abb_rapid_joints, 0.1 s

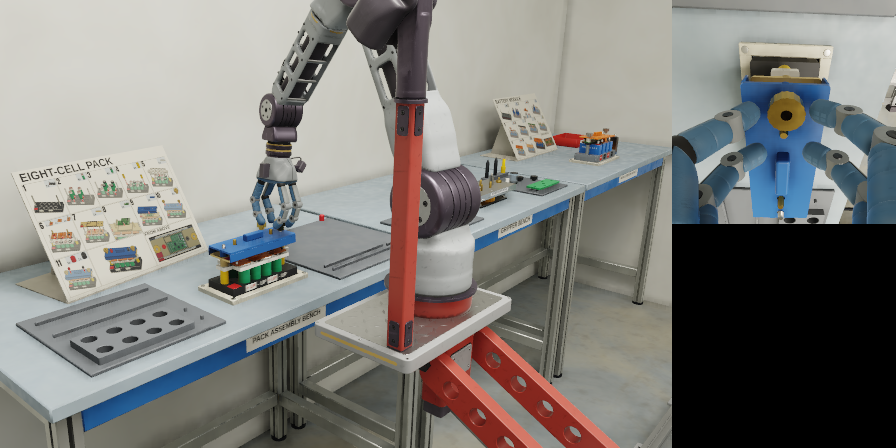R joints 4 19 122 9 40 164, 702 -7 998, -1 11 -99, -100 -7 0, 36, tips 18 -25 147, 18 27 146, -18 22 146, -18 -22 146. Torso joints 450. Base. Camera -374 989 1430, 64 -72 -29, -74 -67 1
MoveAbsJ [4.4,19.2,122.2,9.5,40.0,164.5], vmax, fine, tool0;
g_MoveTo 36.0;
Set_thumb [17.9,-25.1,146.6];
Set_index [18.4,27.0,146.3];
Set_middle [-18.4,22.4,145.6];
Set_ring [-18.4,-22.3,145.8];
Set_torso [450.3];
Set_base [0.0,0.0,0.0];

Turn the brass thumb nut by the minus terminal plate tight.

MoveAbsJ [4.3,19.3,122.2,8.9,40.8,156.3], vmax, fine, tool0;
g_MoveTo 34.3;
Set_thumb [17.9,-24.9,146.6];
Set_index [18.4,25.8,146.1];
Set_middle [-18.4,24.7,146.6];
Set_ring [-18.4,-24.6,146.8];
Set_base [0.0,0.1,0.0];
